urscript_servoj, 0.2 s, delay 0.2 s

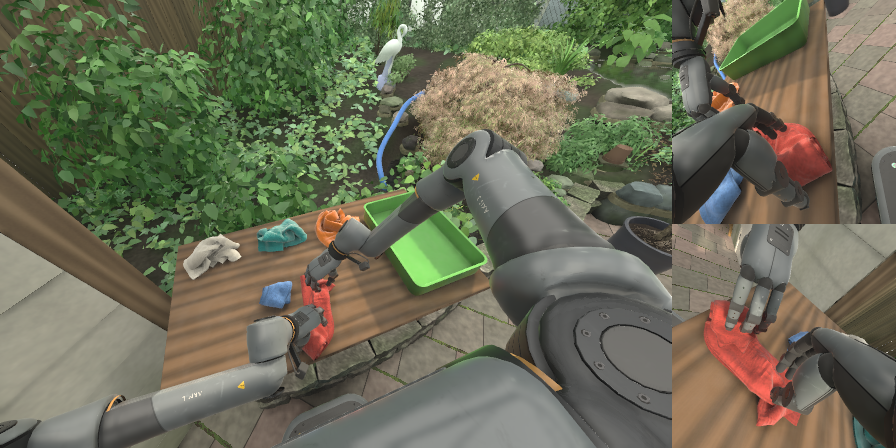R joints 83 48 -136 92 15 22 48, 473 -105 70, -1 0 -100, -5 100 0, 21, tips 17 28 123, 25 66 125, 6 66 125, -14 66 121. L joints 32 44 -88 119 10 -51 45, 338 -23 64, -5 7 -100, -57 82 9, 90, tips 16 6 124, 28 -100 125, 6 -100 125, -17 -100 121. Torso joints 771. Base. Camera 125 -26 746, 64 -23 -73, -33 -94 0
servoj([1.4568, 0.8353, -2.3655, 1.5970, 0.2552, 0.3829, 0.8362]) # right
rq_move(198) # right
set_thumb([0.017, 0.028, 0.123]) # right
set_index([0.025, 0.066, 0.125]) # right
set_middle([0.006, 0.066, 0.125]) # right
set_ring([-0.014, 0.066, 0.121]) # right
servoj([0.5609, 0.7635, -1.5303, 2.0807, 0.1812, -0.8961, 0.7852]) # left
rq_move(17) # left
set_thumb([0.016, 0.006, 0.124]) # left
set_index([0.028, -0.100, 0.125]) # left
set_middle([0.006, -0.100, 0.125]) # left
set_ring([-0.017, -0.100, 0.121]) # left
set_torso([0.771])
set_base([0.000, 0.000, 0.0000])

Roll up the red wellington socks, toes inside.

servoj([1.3695, 0.7145, -2.3464, 1.4510, 0.2503, 0.4286, 0.7876]) # right
rq_move(196) # right
set_thumb([0.017, 0.027, 0.123]) # right
servoj([0.5024, 0.7378, -1.5337, 1.9864, 0.1008, -0.8061, 0.7917]) # left
set_index([0.028, -0.099, 0.125]) # left
set_middle([0.006, -0.099, 0.125]) # left
set_ring([-0.017, -0.099, 0.121]) # left
set_base([0.000, 0.000, -0.0001])
